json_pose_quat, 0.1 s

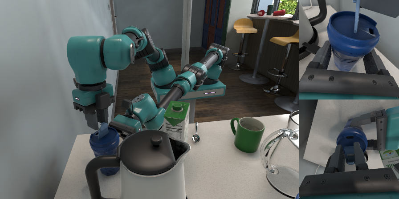R 777 -529 175, 10 -5 -99, -67 74 -10, 23. L 773 -503 80, 75 -64 -20, -65 -76 -1, 72. Camera 1231 -440 479, -87 12 -48, 16 99 -5
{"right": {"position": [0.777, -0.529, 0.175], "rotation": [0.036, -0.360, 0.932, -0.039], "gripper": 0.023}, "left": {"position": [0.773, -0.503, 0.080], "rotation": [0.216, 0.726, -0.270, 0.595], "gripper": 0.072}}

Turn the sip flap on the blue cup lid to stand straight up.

{"right": {"gripper": 0.046}, "left": {"position": [0.774, -0.503, 0.080], "rotation": [0.216, 0.726, -0.271, 0.595], "gripper": 0.094}}
